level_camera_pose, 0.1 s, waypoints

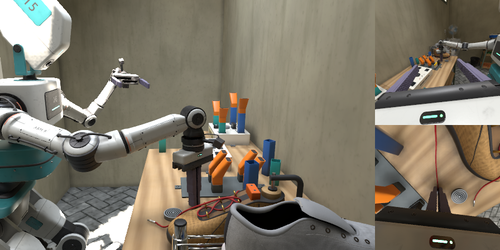R 24 409 760, 3 100 -2, -68 1 -73, 5. L -256 108 1340, 49 15 -86, -86 -7 -50, 128. Base. Camera 431, 0 22 98, 100 -1 0
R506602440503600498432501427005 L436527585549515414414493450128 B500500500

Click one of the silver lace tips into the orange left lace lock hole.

R507592439523597493456504410000
